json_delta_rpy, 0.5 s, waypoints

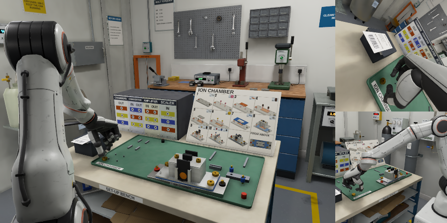R 592 298 40, 8 -25 -96, 95 31 0, 16, tips 24 40 155, 25 93 156, 9 62 106, -14 57 94, -30 56 85. Base. Camera -169 -343 491, 88 40 -27, 40 -91 -3

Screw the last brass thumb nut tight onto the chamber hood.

{"arm": {"position": {"x": -6.2, "y": 10.2, "z": -34.5}, "rotation": {"roll": 0.2, "pitch": 0.1, "yaw": 5.4}, "thumb": {"thumb_x": -0.7, "thumb_y": 0.2, "thumb_z": 0.0}, "index": {"index_x": -0.1, "index_y": -0.5, "index_z": -0.7}, "middle": {"middle_x": 0.0, "middle_y": 0.1, "middle_z": -0.2}, "ring": {"ring_x": 0.0, "ring_y": 0.1, "ring_z": -0.1}, "little": {"little_x": 0.4, "little_y": -0.1, "little_z": 0.1}}}
